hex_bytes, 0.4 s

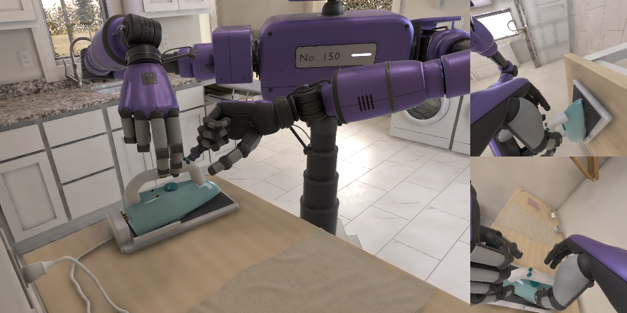R -199 356 789, -6 100 -2, 29 0 -96, 85, tips 26 26 217, 41 138 219, 11 137 220, -17 71 115, -37 68 103. L -109 396 847, -71 37 -60, 65 0 -76, 49, tips 26 -30 218, 26 -134 219, 11 -76 126, -17 -71 111, -38 -70 97. Camera 539, -2 41 91, 100 6 0

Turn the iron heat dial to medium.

75466552D8067FA86D7F28008008008008008008008008008008008008008008005CB8E359B7E08057EEB3980080080080080080080180180E80180281D808802837
